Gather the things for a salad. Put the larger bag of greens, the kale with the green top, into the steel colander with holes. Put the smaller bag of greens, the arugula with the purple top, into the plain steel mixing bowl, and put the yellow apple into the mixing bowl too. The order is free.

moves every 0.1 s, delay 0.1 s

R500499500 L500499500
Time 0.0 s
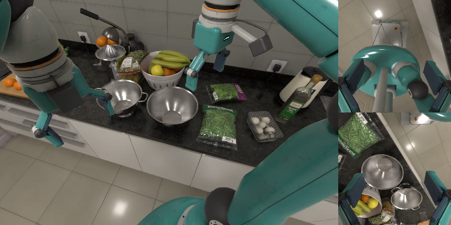C549 R520557327500600500428500431096e561531277 L456562294500600500572500569096e452533228

R503504502500502500500
R506511504500504500500
R511521508500507500500
R516531512500510500500
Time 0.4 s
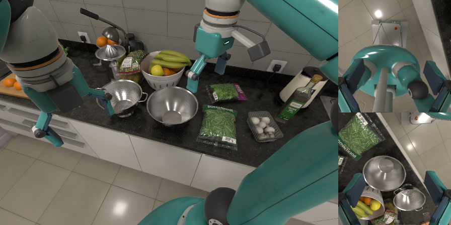C549 R522561328500600500425500434096e562531276 L456562294500600500572500569096e452533228

R520538515500513500500
R522542516501514500500
R523544517501515500500
R524545517501515500500
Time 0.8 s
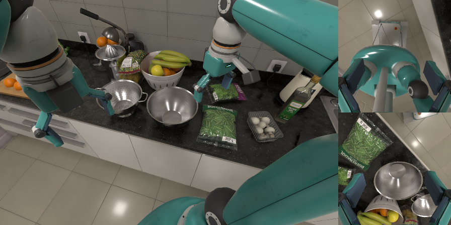C549 R531579335500600499413499450096e562530271 L456562294500600500572500569096e452533228

R523546518501515499500
R523546518500515499500
R523545518500515500500
R523545518501515500500
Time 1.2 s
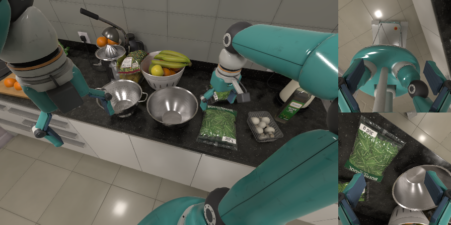C549 R541600343500600499404499472096e557529273 L456562294500600500572500569096e452533228

R523545518501515499500
R523545518501515499500
R521543517501514499500
R519539515501513500500
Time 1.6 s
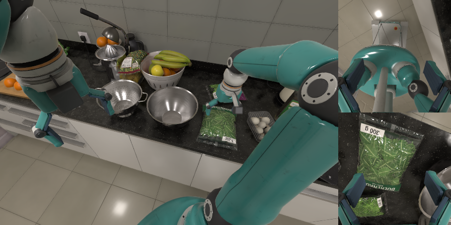C549 R552621351500600499400500494096e555531284 L456562294500600500572500569096e452533228

R515530512501510500500
R510520509500507499500
R506510505500504499500
R502503502
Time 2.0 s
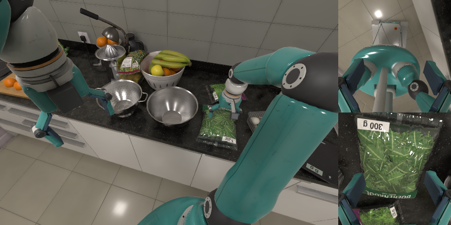C549 R557633356500600499400500508096e556535295 L456562294500600500572500569096e452533228

hold
R500499499
hold
R501503502500501500500
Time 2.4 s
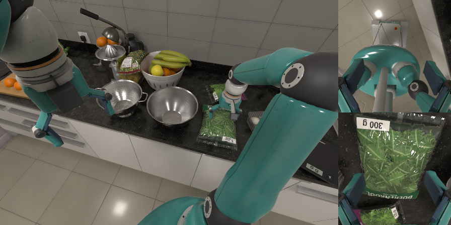C549 R558633356500600500400500509096e556535296 L456562294500600500572500569096e452533228

R502509505500502500500
R503516508500502500500
R503523510500503500500
R502526508
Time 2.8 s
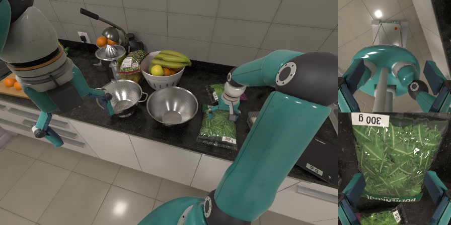C549 R558639358500600499401500512096e557537300 L456562294500600500572500569096e452533228

R501526504501501500500
R501522501
R501518500500500500471
R500510499
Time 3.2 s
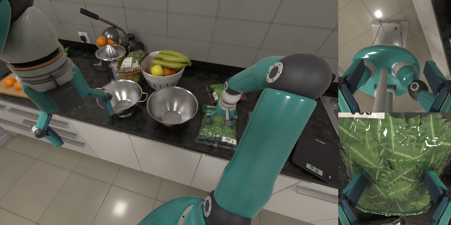C549 R559650360500600500401500513096e558542307 L456562294500600500572500569096e452533228

R500503499500500500490
R500500499500500500490
R500500499500500500490
R500500500499500500490
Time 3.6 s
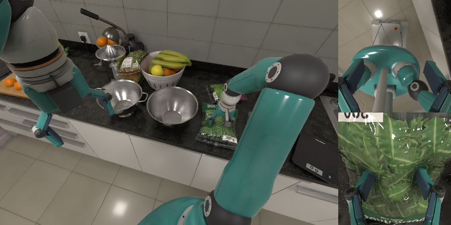C549 R559651360500600501401500513079e558543308 L456562294500600500572500569096e452533229

R499500500499500500490
R499500499500500500490
R500501499500500500490
R500502499500500500490
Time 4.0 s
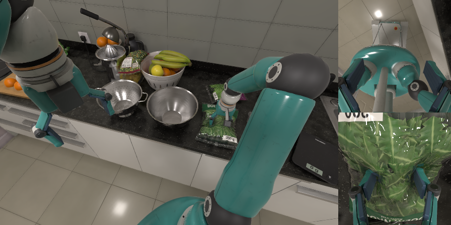C549 R559650360500600500401500514074e558542308 L456562294500600500572500569096e452533229

R500502499500500500490
R500501499499500500490
R500501499499500500490
R500502500500500501490
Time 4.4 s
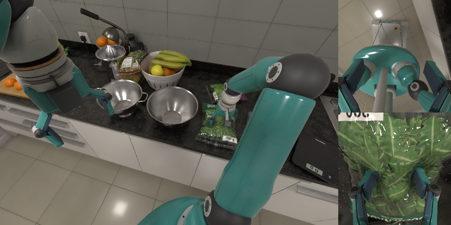C549 R559650360500600500401500514065e558542308 L456562294500600500572500569096e452533229

R499502500500500501490
R499502499499500500490
R500503499499499500490
R500503499500499500490
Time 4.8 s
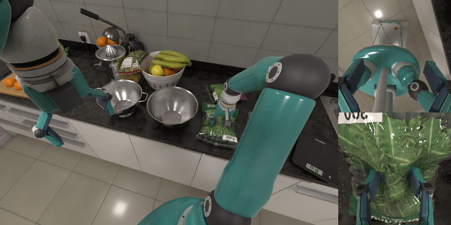C549 R559650360500600500401500513044e558542308 L456562294500600500572500569096e452533229

R500503499500500500490
R500502499499500500490
R500502500499500500490
R499503500500500500490
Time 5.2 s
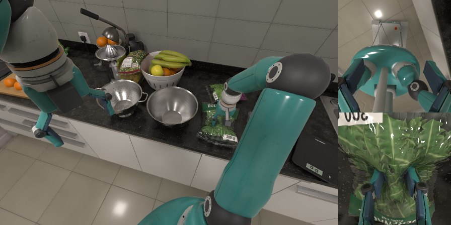C549 R559650360500600500401500514037e558542308 L456562294500600500572500569096e452533229

R499503499500500500490
R500503499499500500490
R500503499499500501490
R500503499500500501490
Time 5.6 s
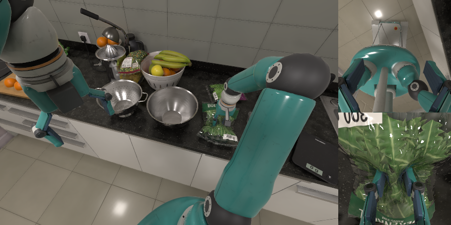C549 R559650360500600500401500514033e558542308 L456562294500600500572500569096e452533229

R500503499500499500490
R500503499499499500490
R499504499499500500490
R499504500499500500490
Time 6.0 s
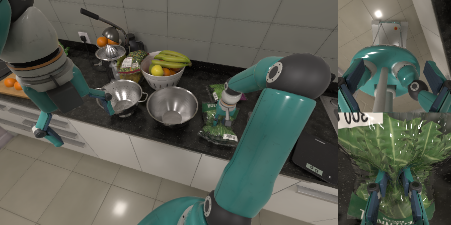C549 R559649361500600500401500513026e558542308 L456562294500600500572500569096e452533229

R500503499499500500490
R500503499500500500490
R500504499500500500491
R499504499499500500493
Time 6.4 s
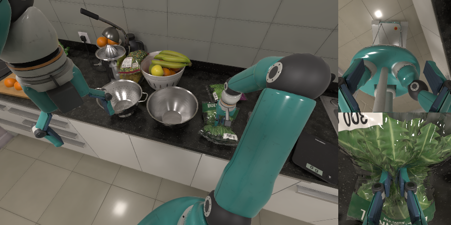C549 R559649361500600501401500514012e558542308 L456562294500600500572500569096e452533229

hold
R500503500
hold
hold
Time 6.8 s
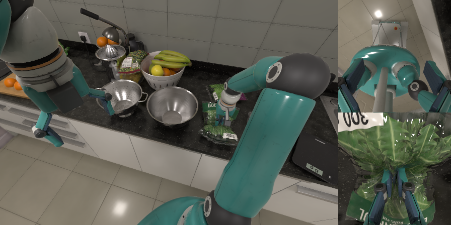C549 R559649361500600500401500514009e558542308 L456562294500600500572500569096e452533229

hold
R500504499500500500497
R500504499500500500504
R500503499500500501505
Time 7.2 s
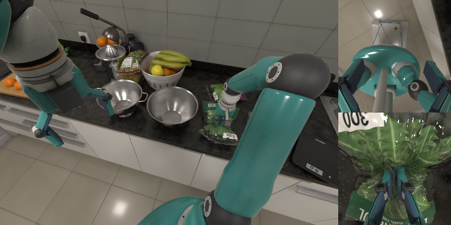C549 R559650361500600501401500514007e558542308 L456562294500600500572500569096e452533229

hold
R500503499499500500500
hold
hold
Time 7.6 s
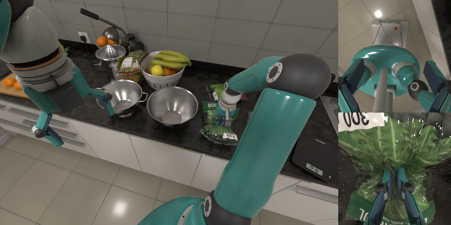C549 R559649360500600500401500514007e558542308 L456562294500600500572500569096e452533229

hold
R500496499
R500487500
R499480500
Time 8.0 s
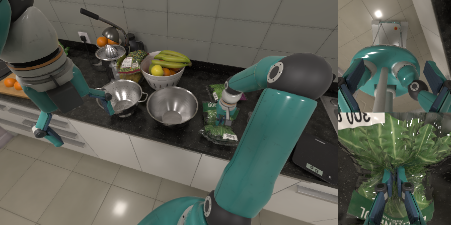C549 R559648360500600500401500514007e558542307 L456562294500600500572500569096e452533228

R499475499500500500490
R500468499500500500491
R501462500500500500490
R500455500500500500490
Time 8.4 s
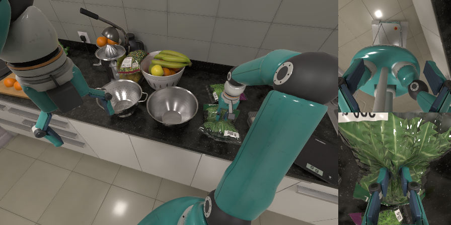C549 R559636360500600500401500514022e557538301 L456562294500600500572500569096e452533228

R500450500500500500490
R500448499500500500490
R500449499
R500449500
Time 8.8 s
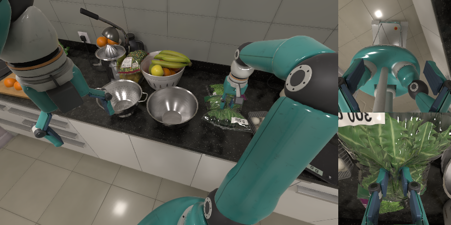C549 R559612360500600500401500514022e555533291 L456562294500600500572500569096e452533228

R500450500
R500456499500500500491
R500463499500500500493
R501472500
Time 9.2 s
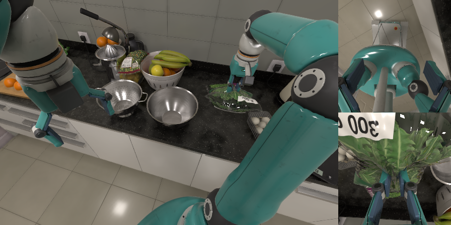C549 R559595360500600501401500514012e555532288 L456562294500600500572500569096e452533228

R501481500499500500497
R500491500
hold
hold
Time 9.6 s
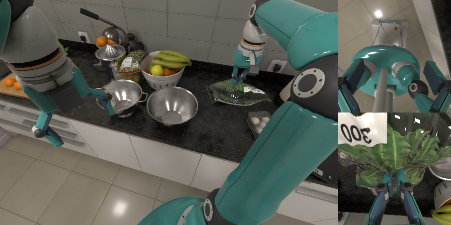C549 R559588360500600500401500514004e555532288 L456562294500600500572500569096e452533228

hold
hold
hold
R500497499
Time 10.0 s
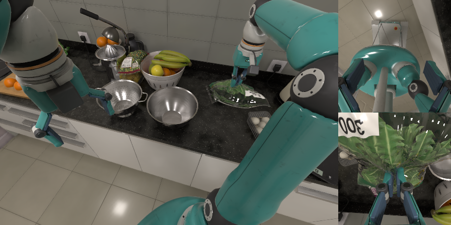C549 R559589360500600500401500514004e555532288 L456562294500600500572500569096e452533228

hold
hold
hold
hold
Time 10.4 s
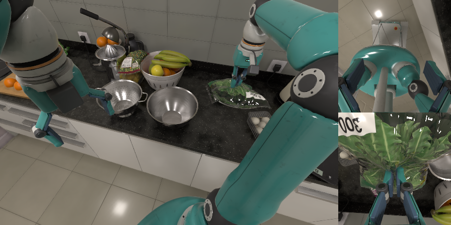C549 R559588360500600500401500514004e555532288 L456562294500600500572500569096e452533228

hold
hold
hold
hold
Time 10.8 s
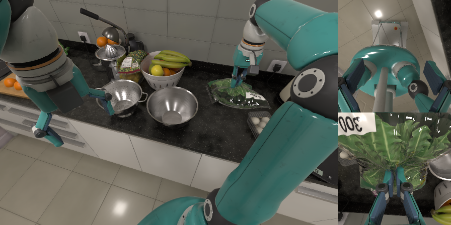C549 R559588360500600500401500514004e555532288 L456562294500600500572500569096e452533228

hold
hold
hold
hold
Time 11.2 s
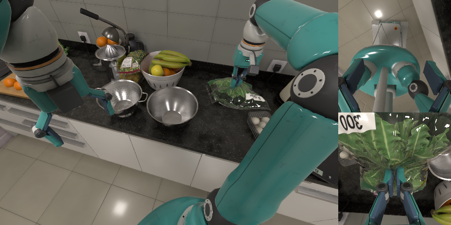C549 R559588360500600500401500514004e555532288 L456562294500600500572500569096e452533228

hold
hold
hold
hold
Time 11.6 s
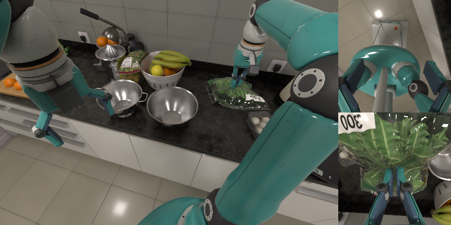C549 R559588360500600500401500514004e555532288 L456562294500600500572500569096e452533228

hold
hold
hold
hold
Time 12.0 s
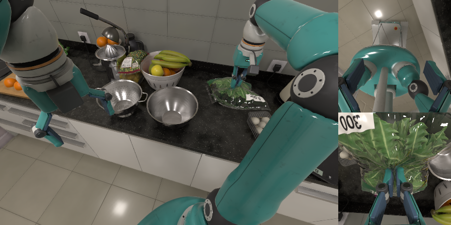C549 R559588360500600500401500514004e555532288 L456562294500600500572500569096e452533228

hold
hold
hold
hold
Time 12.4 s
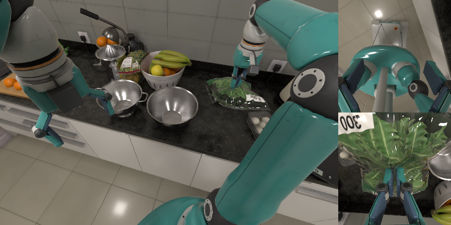C549 R559588360500600500401500514003e555532288 L456562294500600500572500569096e452533228

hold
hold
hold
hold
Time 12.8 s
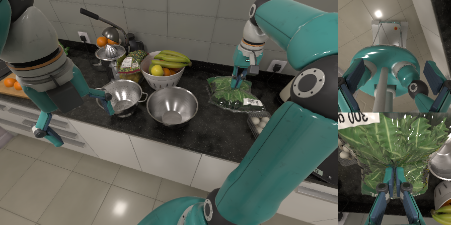C549 R559588360500600500401500514003e555532288 L456562294500600500572500569096e452533228

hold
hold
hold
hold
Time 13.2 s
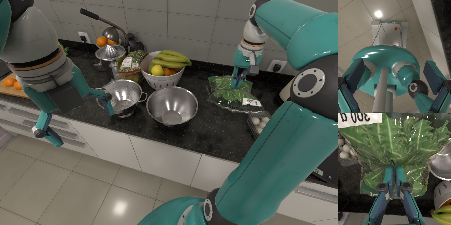C549 R559588360500600500401500514003e555532288 L456562294500600500572500569096e452533228

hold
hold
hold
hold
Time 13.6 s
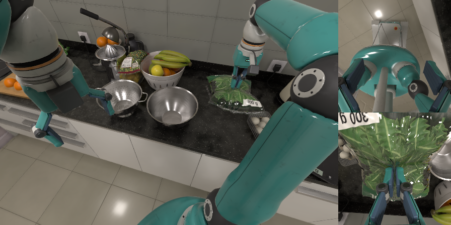C549 R559588360500600500401500514004e555532288 L456562294500600500572500569096e452533228

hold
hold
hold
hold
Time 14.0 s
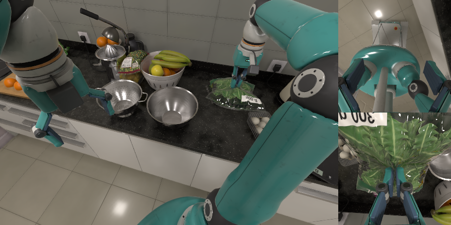C549 R559588360500600500401500514004e555532288 L456562294500600500572500569096e452533228

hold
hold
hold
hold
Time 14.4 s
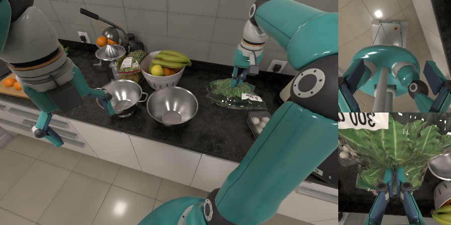C549 R559588360500600500401500514004e555532288 L456562294500600500572500569096e452533228

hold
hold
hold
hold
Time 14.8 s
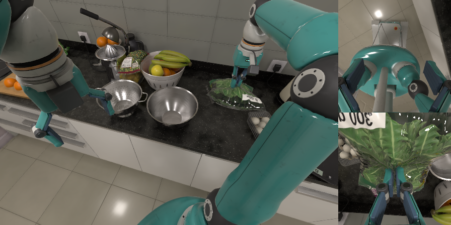C549 R559588360500600500401500514004e555532288 L456562294500600500572500569096e452533228

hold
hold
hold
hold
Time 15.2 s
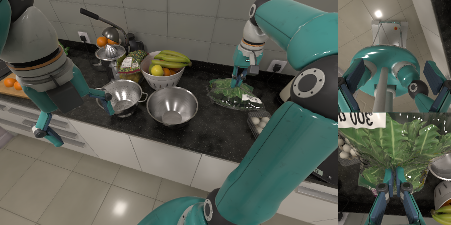C549 R559588360500600500401500514004e555532288 L456562294500600500572500569096e452533228

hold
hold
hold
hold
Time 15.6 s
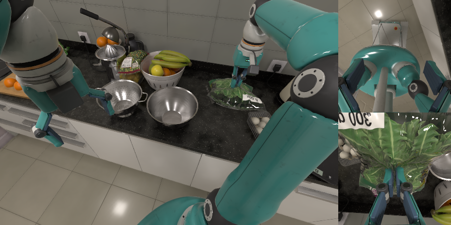C549 R559588360500600500401500514004e555532288 L456562294500600500572500569096e452533228

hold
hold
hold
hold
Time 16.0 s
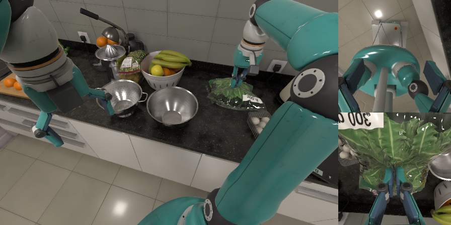C549 R559588360500600500401500514004e555532288 L456562294500600500572500569096e452533228

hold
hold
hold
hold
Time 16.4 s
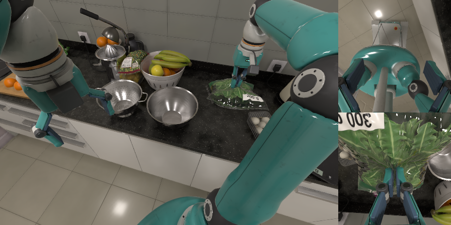C549 R559588360500600500401500514004e555532288 L456562294500600500572500569096e452533228

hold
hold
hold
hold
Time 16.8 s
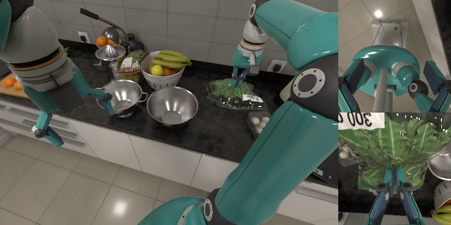C549 R559588360500600500401500514004e555532288 L456562294500600500572500569096e452533228

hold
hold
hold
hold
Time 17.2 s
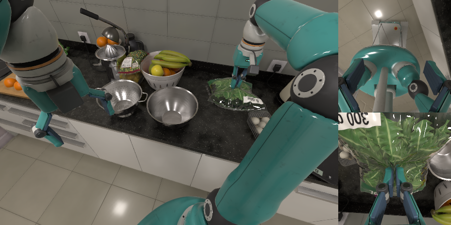C549 R559588360500600500401500514003e555532288 L456562294500600500572500569096e452533228

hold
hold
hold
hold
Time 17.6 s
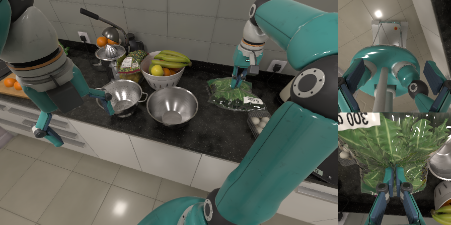C549 R559588360500600500401500514003e555532288 L456562294500600500572500569096e452533228

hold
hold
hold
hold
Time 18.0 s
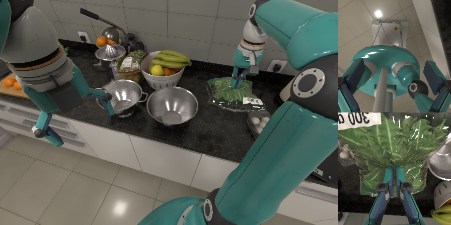C549 R559588360500600500401500514003e555532288 L456562294500600500572500569096e452533228

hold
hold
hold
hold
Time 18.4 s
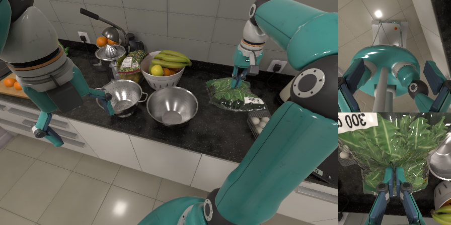C549 R559588360500600500401500514003e555532288 L456562294500600500572500569096e452533228

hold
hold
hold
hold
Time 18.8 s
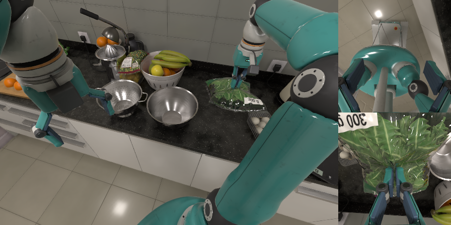C549 R559588360500600500401500514003e555532288 L456562294500600500572500569096e452533228

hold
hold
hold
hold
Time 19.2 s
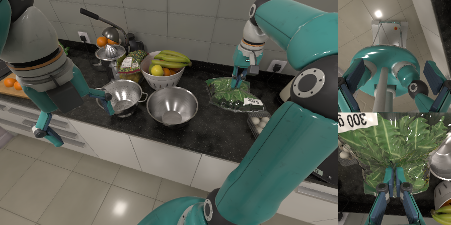C549 R559588360500600500401500514003e555532288 L456562294500600500572500569096e452533228

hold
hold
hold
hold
